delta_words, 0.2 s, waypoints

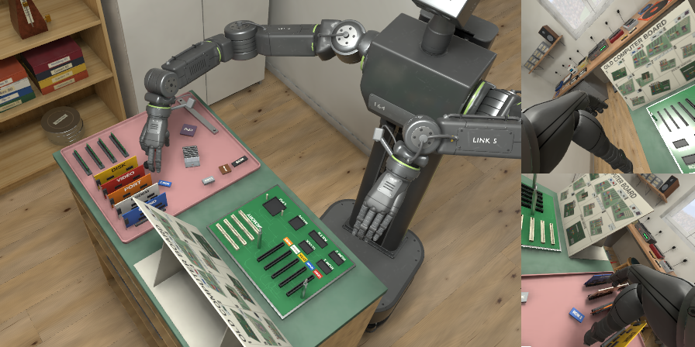R -221 1070 914, 0 100 0, -21 0 -98, 81, tips 13 -8 104, 20 85 105, 5 87 105, -8 34 56, -18 32 51. L 264 871 597, 0 100 0, 61 0 79, 81, tips 13 10 103, 18 -89 104, 3 -90 105, -11 -90 102, -24 -88 86. Base. Camera 1202, 3 78 63, 100 -4 0

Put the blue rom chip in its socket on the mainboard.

R down 57 away 1 tipaway 0 close 22t500512500i500487500m500488500r500500500l500500500 L right 0 tipaway 0 B500500500
